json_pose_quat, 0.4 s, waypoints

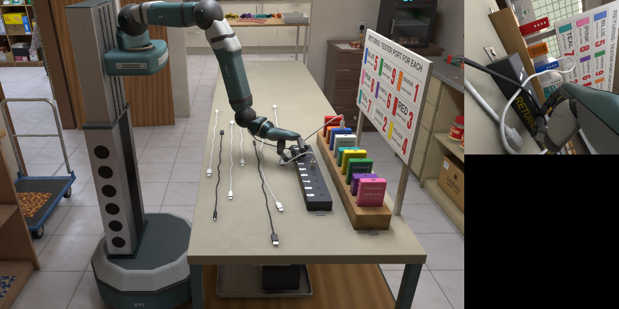R 644 -354 32, 33 -53 -78, 90 -9 44, 0, tips 18 35 106, 19 56 107, 6 43 70. Base. Camera 452 -1497 639, -2 89 -45, 100 2 -1
{"arm": {"position": [0.644, -0.354, 0.032], "rotation": [0.330, 0.736, 0.590, -0.042], "gripper": 0.000, "thumb": [0.018, 0.035, 0.106], "index": [0.019, 0.056, 0.107], "middle": [0.006, 0.043, 0.070]}, "base": [0.000, 0.000, 0.000]}

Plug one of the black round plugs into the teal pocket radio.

{"arm": {"position": [0.629, -0.354, 0.052], "rotation": [0.329, 0.739, 0.586, -0.047], "thumb": [0.019, 0.042, 0.103], "index": [0.020, 0.050, 0.105], "middle": [0.006, 0.043, 0.067]}, "base": [0.000, 0.000, 0.001]}
